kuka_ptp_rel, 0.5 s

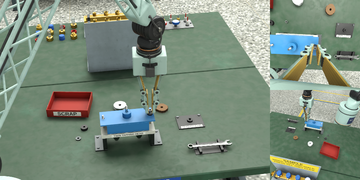R joints 89 35 113 0 32 -46, 43 -699 162, 0 0 -100, -67 -74 1, 12. Torso joints 156. Base. Camera -879 233 1137, 60 -56 -57, -69 -72 -3

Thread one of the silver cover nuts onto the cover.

PTP_REL {A1 0.01, A2 0.45, A3 0.13, A4 -0.03, A5 -0.54, A6 4.26}
GRIP(0.4)
